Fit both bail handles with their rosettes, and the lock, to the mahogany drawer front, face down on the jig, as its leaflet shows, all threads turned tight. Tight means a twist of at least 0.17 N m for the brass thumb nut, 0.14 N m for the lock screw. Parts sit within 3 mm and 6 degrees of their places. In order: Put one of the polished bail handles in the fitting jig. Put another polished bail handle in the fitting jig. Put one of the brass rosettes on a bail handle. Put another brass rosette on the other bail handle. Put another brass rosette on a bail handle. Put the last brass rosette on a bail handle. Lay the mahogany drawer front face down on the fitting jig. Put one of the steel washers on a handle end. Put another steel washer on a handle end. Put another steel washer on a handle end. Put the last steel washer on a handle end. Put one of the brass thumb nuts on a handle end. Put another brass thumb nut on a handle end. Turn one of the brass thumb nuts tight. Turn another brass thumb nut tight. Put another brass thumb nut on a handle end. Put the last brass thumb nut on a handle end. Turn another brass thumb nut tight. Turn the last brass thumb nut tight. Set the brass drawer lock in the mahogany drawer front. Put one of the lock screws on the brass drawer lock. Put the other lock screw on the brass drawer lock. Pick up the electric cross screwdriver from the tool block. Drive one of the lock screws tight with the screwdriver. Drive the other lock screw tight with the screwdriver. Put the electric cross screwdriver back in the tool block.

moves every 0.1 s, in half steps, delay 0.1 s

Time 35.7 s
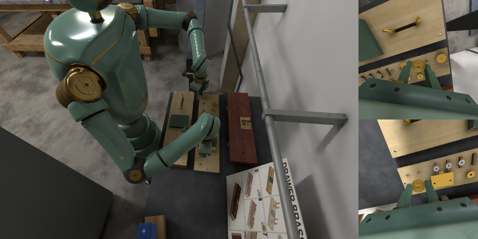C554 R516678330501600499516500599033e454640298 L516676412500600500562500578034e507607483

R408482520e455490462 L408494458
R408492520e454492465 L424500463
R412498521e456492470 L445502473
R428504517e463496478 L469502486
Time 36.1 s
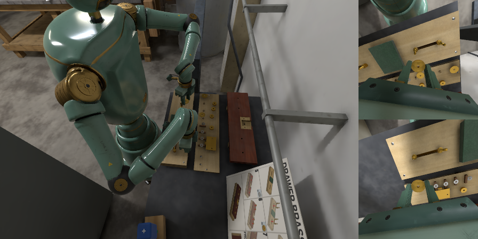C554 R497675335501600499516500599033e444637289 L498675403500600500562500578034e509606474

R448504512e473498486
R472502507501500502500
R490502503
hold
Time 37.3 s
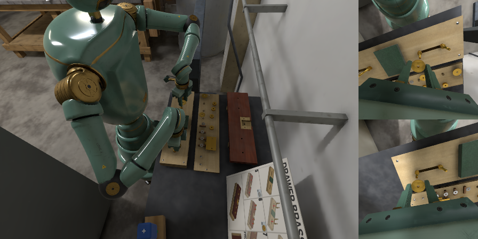C554 R487676337500600500516500599033e438636286 L496675402500600500562500578034e509606472

R475508503 L480510514
R492508502 L494508505
R498510501 L501508502
R500508500 L500508500
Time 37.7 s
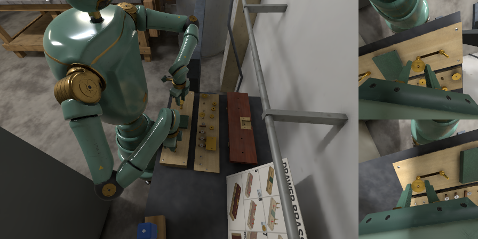C554 R483678337500600500516500599033e435637285 L492678405500600500562500578034e509608473

R500504500
hold
L500500500
hold
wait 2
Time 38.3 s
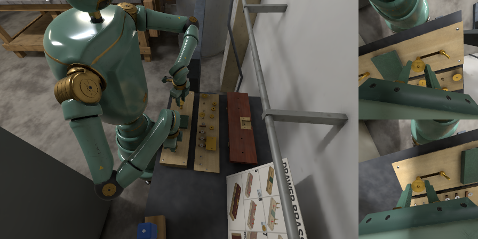C554 R483679337500600500516500599033e434638285 L493679405500600500562500578034e509609473

R498516501 L498516501
R498532501 L498532501
R500540500e477528518 L498540501
R500538500e477526518 L500538500499500498500
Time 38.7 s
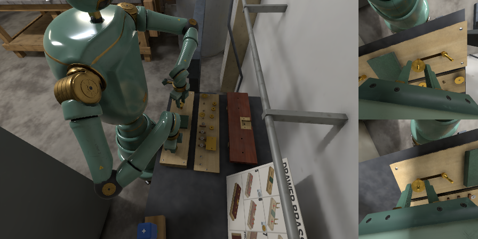C554 R483684337500600500515500599033e433640287 L492683405500600500562500578034e508611473

R498524501e486516511 L500522500
R500506500499500498517 L500506500500500500516
L500500500500500500500
hold
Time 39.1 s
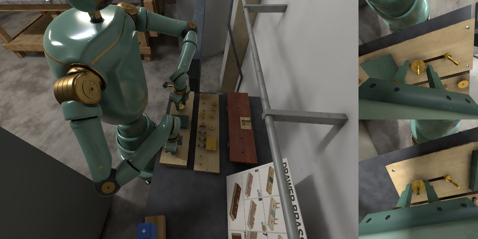C554 R483688337500600500516500599047e430643289 L493688405500600500562500578050e507615473

hold
R498494501 L498494501
R502470504 L500470504
R508444512500496500500 L502442513
R524438535501478502500 L501430533
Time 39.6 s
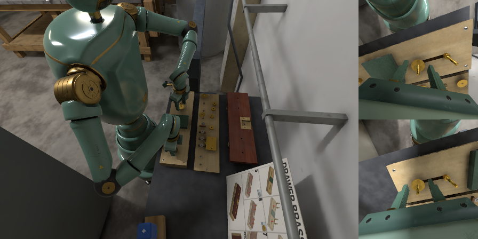C554 R483685338500600500516500599050e431642289 L493685405500600500562500578050e507613474

R538448559501458502500 L499432558
R550468576500448500500 L503446579
R554486583500446500500 L504460589
R555494586500446500500e581502570 L503470583
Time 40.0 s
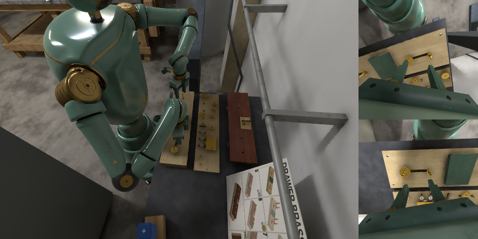C554 R489675347500600500494500600050e449639293 L493672414501600499562500578050e507602486

R555496586502446499500e578492569 L501476566
R555502585502448499500e564500576 L500486538
R556510584502448499500
R554520583502448499500e538510588
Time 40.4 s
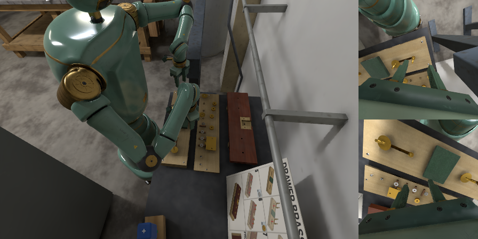C554 R502674366499600500454500589050e465639309 L493666430501600499562500578050e502598501

R553528581501448497500e528510589
R552532579501448497500e515516595
R548534575501450497500
R538528559501460497500
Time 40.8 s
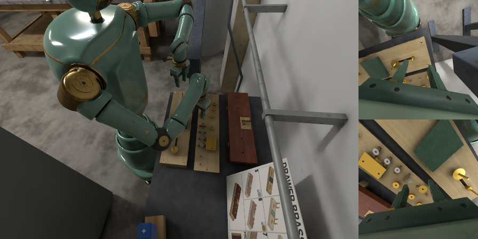C554 R515680386499600500420499560050e473641330 L494666430500600500562500578050e502597501

R527520542501472497500
R516512523503484496500
hold
R500500500502500499500
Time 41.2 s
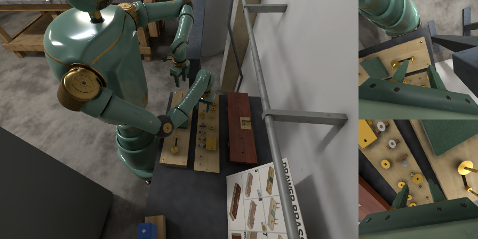C554 R522684396499600500408500540050e474641342 L494666430500600500562500578050e502597501

hold
hold
R499530498 L531510500
R502558499 L565522502
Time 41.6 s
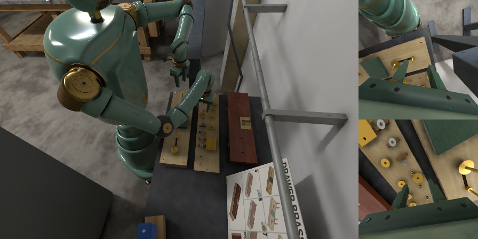C554 R522684396500600500408499540050e474641342 L494666430500600500562500578050e502597501

R502560499 L585532501
R500544500 L596538500
R497524499 L596544500
R499506498500500500472 L591548500
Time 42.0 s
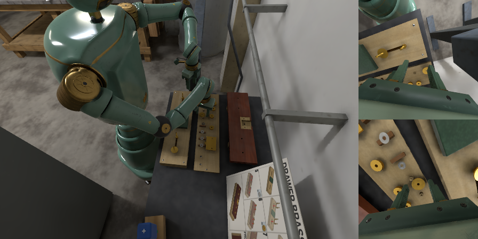C554 R522696396499600500408499540050e472644344 L511673431500600500562500578050e502601500

R500500500 L574542502
L554532501
L529516499
hold
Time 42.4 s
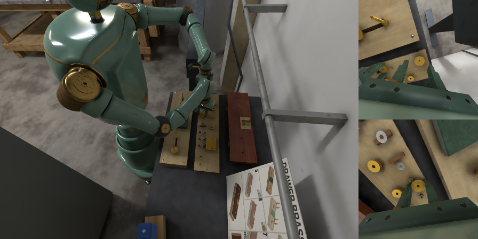C554 R522697396499600500408499540033e471644344 L527682431499600500562501578050e503606496

hold
hold
hold
R500474500
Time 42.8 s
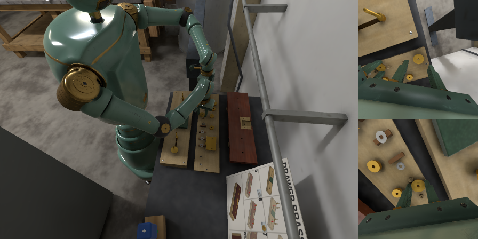C554 R522697396499600500408499540033e471644344 L529682431500600500562500578050e503607495

R498446496 L500504500
R490426489 L502530499
R479422479500500500500 L502554499
R461436461 L500554500
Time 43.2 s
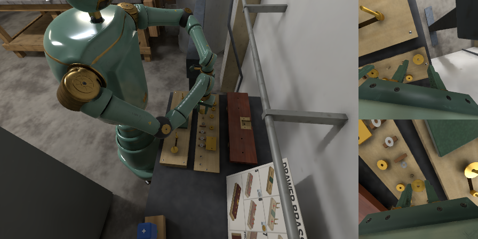C554 R521687395500600501408500540033e473642341 L529685431500600500562500578050e503609495

R445458442 L500542500
R435476434 L499522498
R430484429e473498413 L497506499500500500472
R430488429e466496416
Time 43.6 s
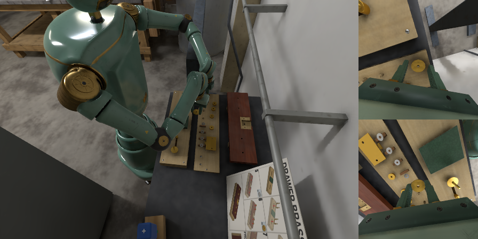C554 R511677384501600501408501540033e471641325 L529695431500600500562500578050e502614492

R430492429e462492418
R431498431e455494422 L500498500
R435502436e449496431
R448504448e454498447
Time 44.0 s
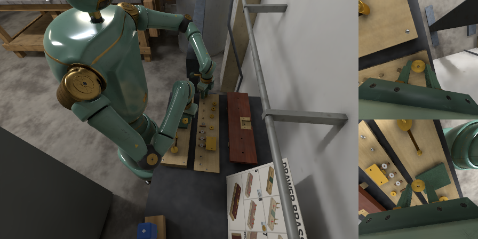C554 R498675371501600501408501540033e462641307 L529695431500600500562500578034e502614493

R459506462
R479504479
hold
hold
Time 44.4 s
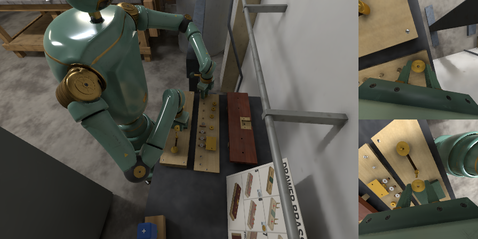C554 R488676360500600501408500540033e454640299 L529694431500600500562500578034e502614493

R498500501
hold
hold
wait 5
R492504484 L500472500
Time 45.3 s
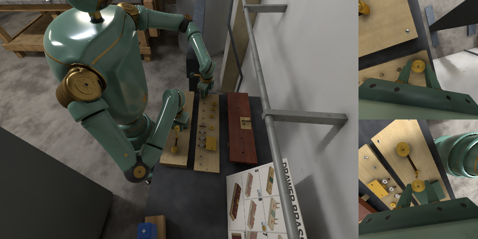C554 R488676360500600500408500540033e454640299 L529694431500600500562500578034e502614492

R488508470 L496444500
R489508478 L479426493
R495508494 L460422486
R500508500 L435438481
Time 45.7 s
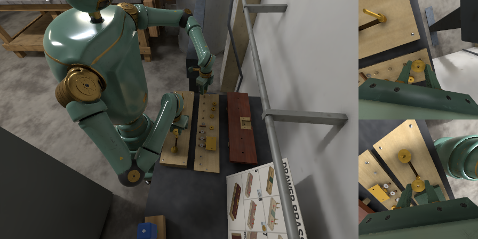C554 R486677356500600501408500540033e450641296 L526682430501600500562500578034e502608495

R500508500 L416462474
L407480469
L407492469
R498500501 L423500475
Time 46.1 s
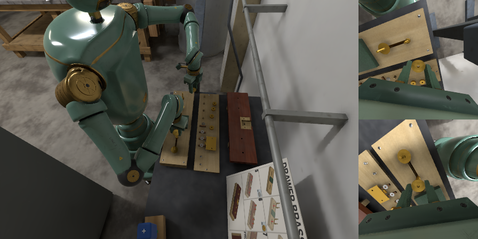C554 R486679356500600500408500540033e449642296 L508675424501600500562500578034e504603495

L445504482
L469504491
R500498500
hold
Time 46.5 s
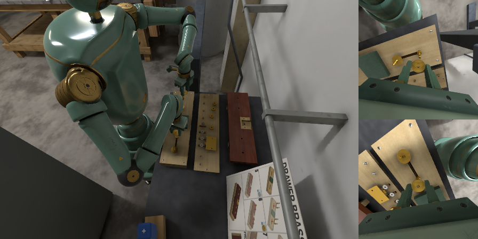C554 R486679356500600500408500540033e449642296 L498675421500600500562500578034e505604491

hold
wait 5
R498516501 L486504511
R498534501e474528515 L476508519
R498540501e469532518 L480508514
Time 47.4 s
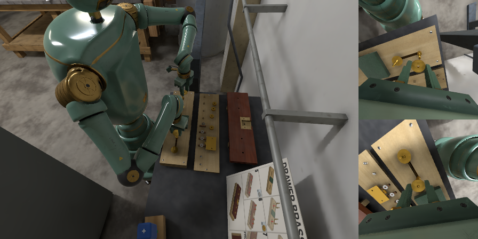C554 R486680356500600500408500540033e448643297 L497676422500600500562500578034e505605492

R500538500e472526516 L492506506
R500522500 L498508501
R500506500500500500517 L499510498
hold
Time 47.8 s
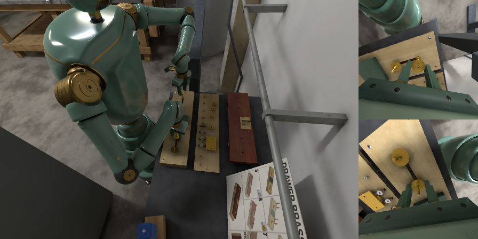C554 R486688356500600500408499540033e442648300 L495678424500600500562500578034e504606493

L500500500
hold
R498494501
R498464501
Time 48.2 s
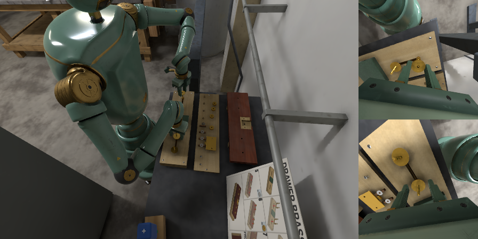C554 R486688356499600500408499540050e443648300 L495679424500600500562500578034e504606493

R500434500
R501420497
R499424498500500500500
R497454499
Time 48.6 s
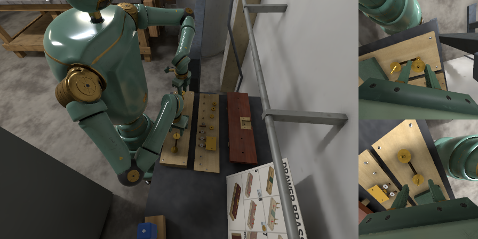C554 R486676356500600500408500540050e450640296 L495679424500600500562500578034e504606493

R498484501
Re499504503
hold
hold
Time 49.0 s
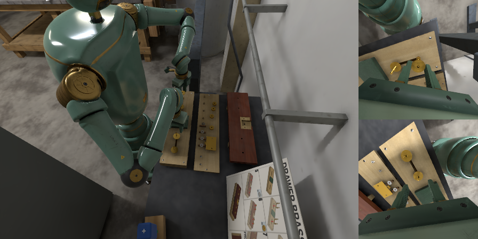C554 R486670356500600500408500540050e454636294 L495679424500600500562500578034e504606493

R529488506500496500538 L498516501
R562476512500492500500 L500532500
R582468518500488500500e563464525 L501540502
R593462517500486500500e565462533 L500538500
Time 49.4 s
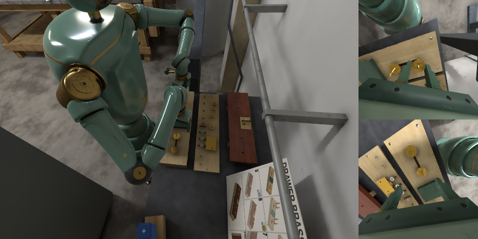C554 R492668357500600501407500538088e459634296 L495682423500600500562500578034e503609493

R596460518500486500500 L498524501
R596460518499486498500e559460543 L498508501499500498516
R596460520501486497500e555460544
R598462519501486497500e550468553 L500492500500500500500
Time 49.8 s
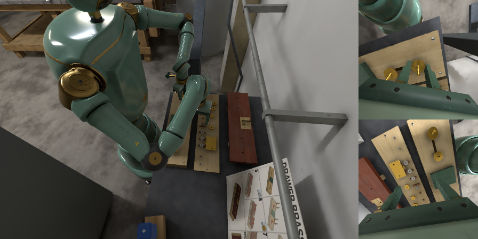C554 R513660361499600500404499527088e473625305 L495688424500600500562500578034e502612492

R596464518499486498500e548466557 L500464500
R590464516499488498500e543460557 L498430501
R576468514501490497500 L497406504
R554476511501492497500 L495394504
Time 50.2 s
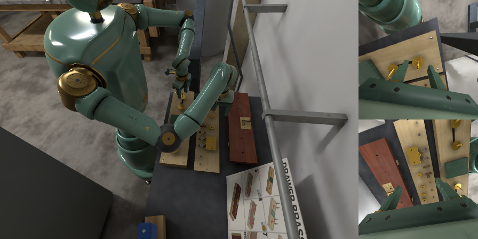C554 R534652365498600500402498517088e484617317 L495680424500600500562500578050e503607493

R529488504 L495390507e505426511
R509496500 L495390509e500424513
L495390509e496420511
L495388507e492416511
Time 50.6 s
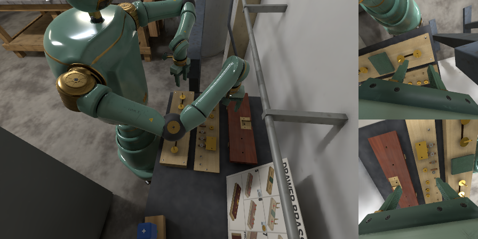C554 R541648366499600501401499514088e487613323 L494656425501600499562500578050e504591496

L495388509e486416511
L494390510e481422511
L493404508
L496422506
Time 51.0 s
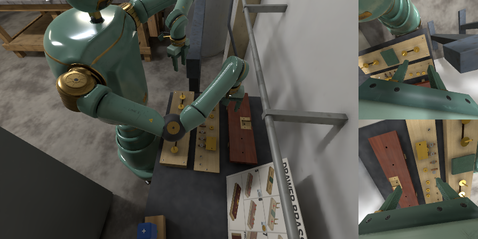C554 R541649366499600501401499514088e487614323 L493632427501600499562500578050e501573499

L497456504
L498484501
hold
hold
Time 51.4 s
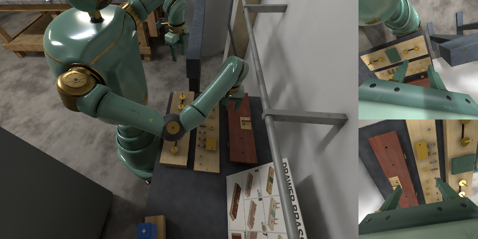C554 R541649366500600501401499514088e487614323 L493622428500600499563500578050e499566500

hold
hold
R498498501
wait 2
L500500500
R499508498e505494487 L500508500e499498498
R500524500e509496478 L502522499e499502498
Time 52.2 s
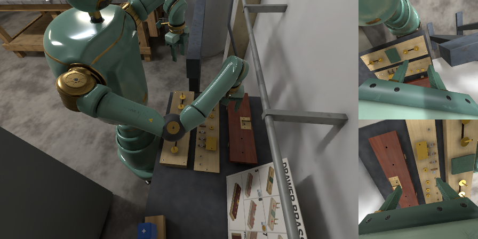C554 R541648367500600501401499514088e487614323 L493622428500600500563500578050e499566500

R500538500e513506476 L502536499501500502500e502512499
R500548500e513516476 L502548499e505522497
R500554500501498502500e512524479 L500554500e508530498
R499546498e514526482 L498546501e508530498
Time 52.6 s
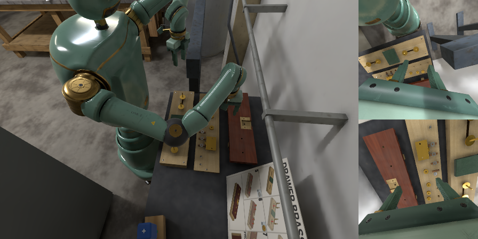C554 R541657367500600500401500514088e489615318 L493630428499600500562500578050e499569499

R498540501e512528483 L498540501e506530499
R498540501e512526483 L498538501e508530498
R500540500e513526485 L498540501e508530498
R500538500e513526485 L500540500e508528498
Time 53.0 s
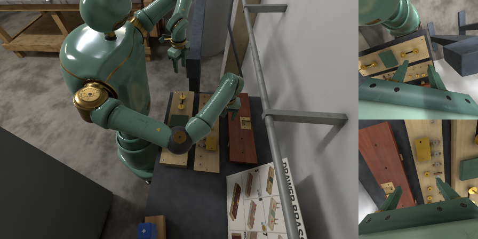C554 R541667366499600500401499513088e492621314 L493640428500600500562500578050e501576499

R497536499e514522482 L497538499e507526496
R497528499e515514481 L496530500e504522498
R498512501499500498500e512502488 L496514500e498510501
Re504492494 L498502501499500498500e496498500
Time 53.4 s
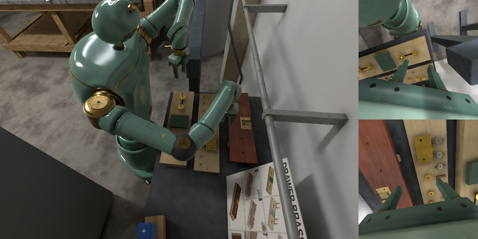C554 R541675366499600501401499513088e495626311 L493648428499600500563500578050e503581498

hold
hold
hold
R500500500
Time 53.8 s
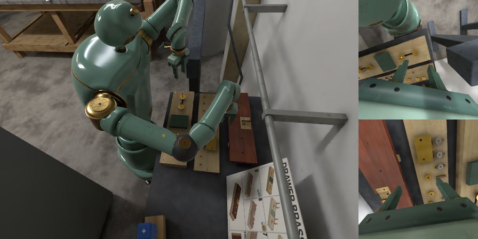C554 R541675367500600500401500513088e496625310 L493648428501600500563500578050e502581499

R513500505
R541504516
R569508527
R585510532502502499500
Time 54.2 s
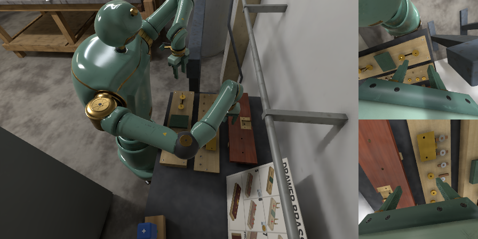C554 R545675368500600500401500513088e497625314 L493648428500600500562500578050e502581499

R579508530
R562506523
R541504516
hold
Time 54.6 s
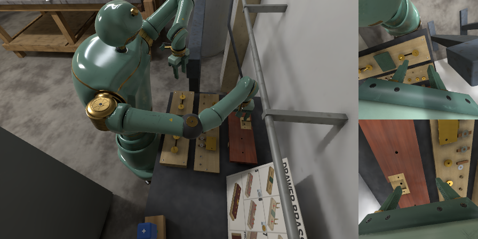C554 R562677374499600501401499514088e502626333 L493649428500600500562500578050e502581498

hold
hold
hold
hold
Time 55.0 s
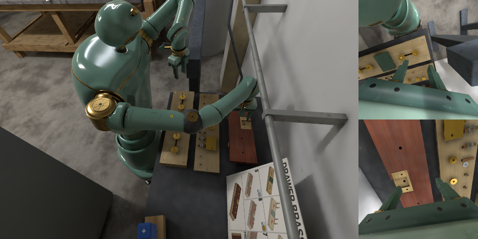C554 R564678375500600501401500514088e502625336 L493649428500600500563500578050e502581499

R498530501
R499558503
R499558503
R498542501
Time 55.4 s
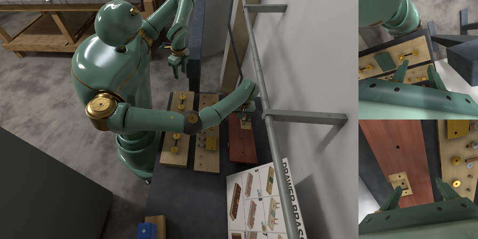C554 R564684375500600501401500514088e502629337 L493649428500600500562500578050e502581499

R497522499
hold
hold
hold
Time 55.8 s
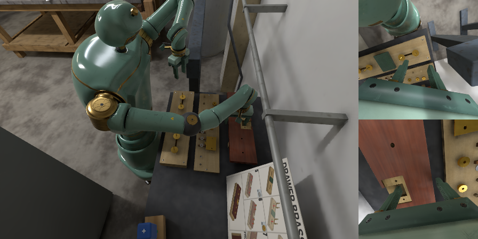C554 R564690375500600501401500514088e501632338 L493649428500600500562500578050e502581499

R500498500500500500467
hold
hold
hold
hold
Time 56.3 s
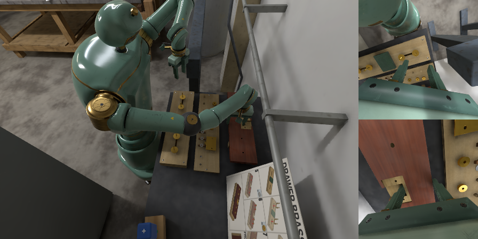C554 R564690375500600501401500514069e501632338 L493649428500600500562500578050e502581499

hold
R498482501
R494464501
R481442502
R461430501
R435442503
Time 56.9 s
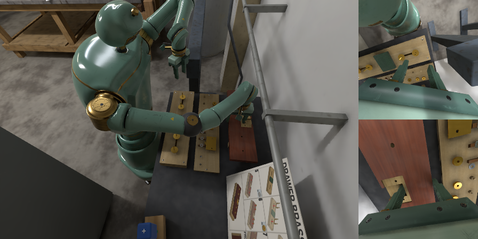C554 R562684375500600501401499515069e502630335 L493649428500600500562500578050e502581499

R411462505
R398478505
R395482504
R394486505
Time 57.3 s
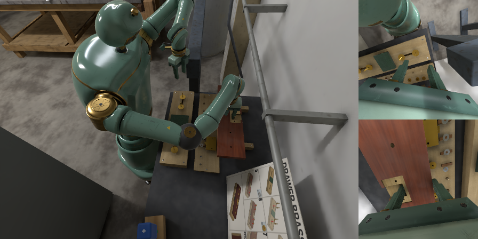C554 R545676376501600501401500515069e499626320 L493649428500600500563500578050e502581499

R394486507
R396484506
R396484506
R394486507
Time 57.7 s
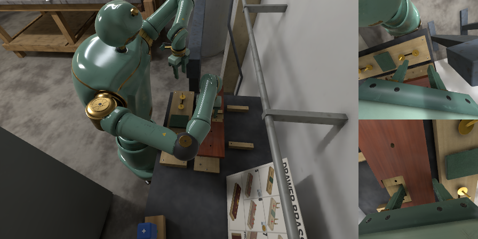C554 R522674377500600501401500515069e496623310 L493649428500600500562500578050e502581499

R395488509
R398494510
R400500509
R413502509
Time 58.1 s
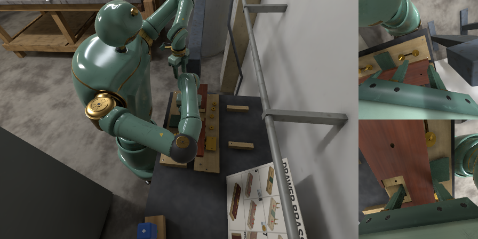C554 R500672379500600501401500515069e495618307 L493649428500600500562500578050e502581499

R431504509
R453504508e506508513
R469500504e504508507
R483498502e502502504
